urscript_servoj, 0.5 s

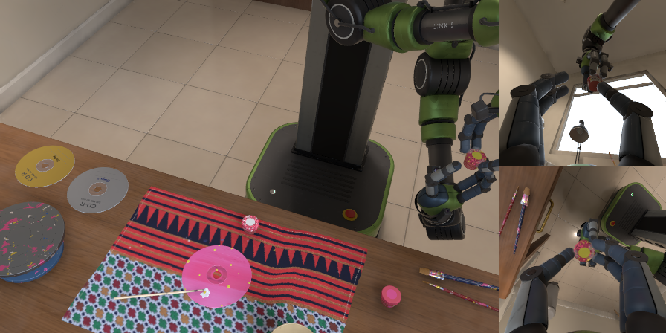R joints -57 51 69 -15 -91 -166, 469 315 156, -5 -17 -98, -80 -59 14, 24, tips 0 -20 146, 12 21 146, -12 21 146. L joints 22 4 53 145 -109 -105, 436 320 92, 9 18 98, 42 -90 12, 42, tips 0 30 146, 12 -29 147, -12 -29 146. Torso joints 465. Camera 1110 140 702, -64 -24 -73, -36 93 1
servoj([-0.9979, 0.8903, 1.2017, -0.2660, -1.5873, -2.8992]) # right
rq_move(206) # right
set_thumb([0.000, -0.020, 0.146]) # right
set_index([0.012, 0.021, 0.146]) # right
set_middle([-0.012, 0.021, 0.146]) # right
servoj([0.3806, 0.0655, 0.9244, 2.5346, -1.9068, -1.8368]) # left
rq_move(170) # left
set_thumb([0.000, 0.030, 0.146]) # left
set_index([0.012, -0.029, 0.147]) # left
set_middle([-0.012, -0.029, 0.146]) # left
set_torso([0.465])

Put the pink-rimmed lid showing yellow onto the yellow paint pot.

servoj([-1.0371, 0.8606, 1.1575, -0.2240, -1.5405, -2.9416]) # right
rq_move(235) # right
set_thumb([0.000, -0.011, 0.143]) # right
set_index([0.012, 0.015, 0.145]) # right
set_middle([-0.012, 0.014, 0.144]) # right
rq_move(171) # left
set_thumb([0.000, 0.030, 0.145]) # left
set_middle([-0.012, -0.029, 0.147]) # left
